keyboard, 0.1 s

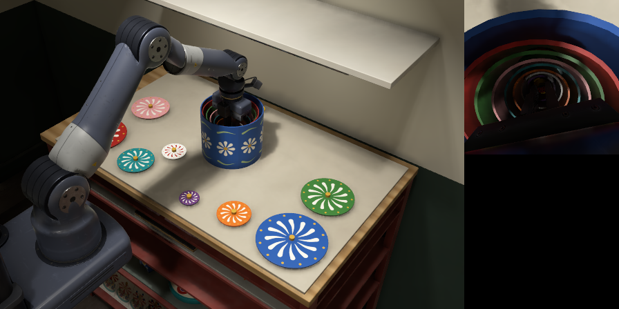R 0 959 1270, 0 100 0, 74 0 -67, 17. Base. Camera 1038, 0 64 77, 100 0 0

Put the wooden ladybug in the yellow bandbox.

> d1 f1 x7
